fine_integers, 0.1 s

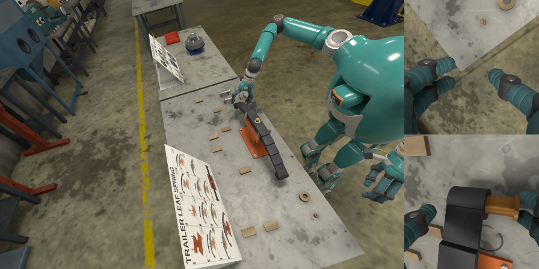R 514 -339 82, 36 0 -93, -93 -2 -36, 85, tips 0 -47 145, 12 56 146, -12 55 146. L 386 372 254, 28 13 -95, -64 -71 -28, 35, tips 0 27 146, 12 -25 147, -12 -25 147. Base. Camera 840 477 864, -4 -64 -77, -95 25 -17
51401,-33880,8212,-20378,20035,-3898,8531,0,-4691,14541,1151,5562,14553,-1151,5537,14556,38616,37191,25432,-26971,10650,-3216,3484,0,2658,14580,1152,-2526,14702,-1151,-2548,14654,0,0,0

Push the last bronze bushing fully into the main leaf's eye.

53226,-33834,8359,-20270,19913,-4062,7368,0,-4700,14480,1152,4158,14654,-1152,4238,14654,38749,37189,25390,-26977,10654,-3202,3506,0,2594,14576,1151,-2454,14698,-1152,-2502,14646,4,1,1
